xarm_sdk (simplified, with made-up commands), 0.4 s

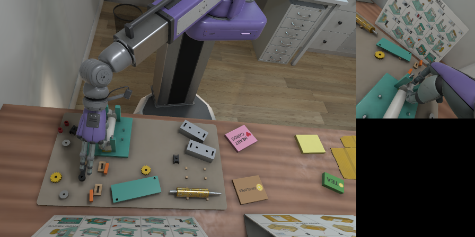R 497 -487 74, -8 2 -100, 96 -26 -8, 57, tips 21 33 123, 22 61 122, 4 150 97, -18 141 93, -17 29 64. Base. Camera 885 -457 766, -52 28 -81, 23 96 18
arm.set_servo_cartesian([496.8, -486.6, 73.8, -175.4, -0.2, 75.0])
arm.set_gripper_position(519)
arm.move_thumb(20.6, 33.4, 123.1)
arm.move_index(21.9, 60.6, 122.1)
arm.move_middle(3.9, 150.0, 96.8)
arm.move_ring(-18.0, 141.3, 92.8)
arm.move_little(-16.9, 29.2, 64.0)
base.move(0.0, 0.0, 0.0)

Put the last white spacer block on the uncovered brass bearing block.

arm.set_servo_cartesian([495.9, -486.5, 73.5, -175.4, -0.2, 75.0])
arm.set_gripper_position(497)
arm.move_thumb(23.2, 25.5, 121.6)
arm.move_index(21.9, 64.2, 121.6)
arm.move_ring(-18.0, 141.4, 92.7)
arm.move_little(-16.9, 29.1, 64.3)
base.move(0.2, -0.1, 0.0)
